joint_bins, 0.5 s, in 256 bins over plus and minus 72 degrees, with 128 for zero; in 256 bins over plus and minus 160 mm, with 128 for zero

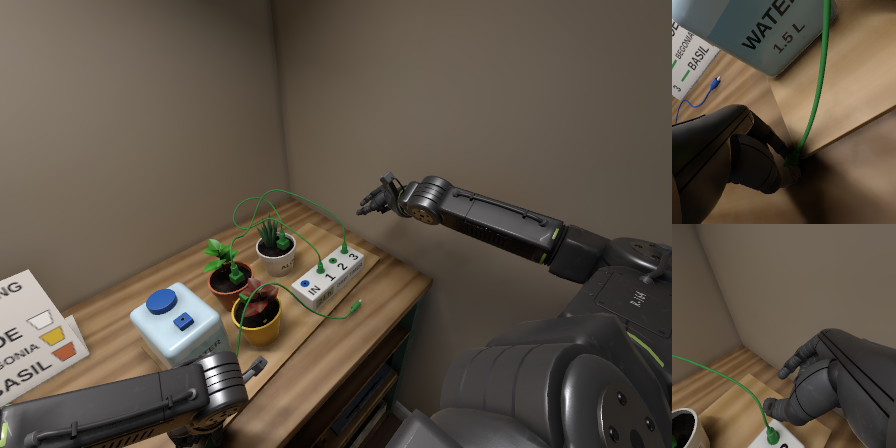R joints -52 71 49 108 47 -35 100, 484 -538 214, 67 36 -65, 47 -88 0, 14, tips 13 20 104, 13 58 105, 5 36 62, -8 34 56, -18 32 50. L joints 85 -4 -120 94 67 -81 123, 399 -57 18, -27 8 -96, -91 -34 23, 2, tips 12 -29 104, 13 -50 105, 6 -37 61, -8 -33 55, -18 -33 49. Torso joints 799. Base. Head -46 37. Camera 113 -66 623, 55 -57 -61, -72 -70 0

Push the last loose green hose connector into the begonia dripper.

128 128 128 128 128 128 128 45 128 128 128 128 128 128 128 128 128 128 128 128 128 128 128 134 131 130 134 132 127 128 1 129 125 126 129 132 125 128 128 125 128 128 126 128 128 125 128 128 128 128 128 128
